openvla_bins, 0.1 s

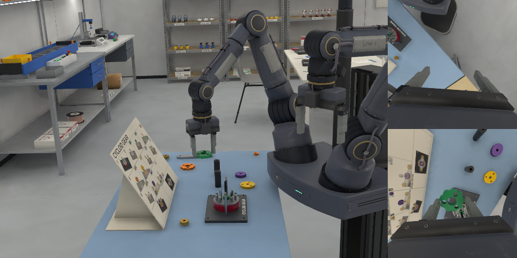R 35 80 1775, 5 95 30, 96 -13 26, 61. L 317 11 1247, 5 95 30, 64 20 -74, 110. Base. Camera 775, -5 -95 -29

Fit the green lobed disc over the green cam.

139 134 112 128 122 127 132 128 128 128 128 128 128 255 128 128 128
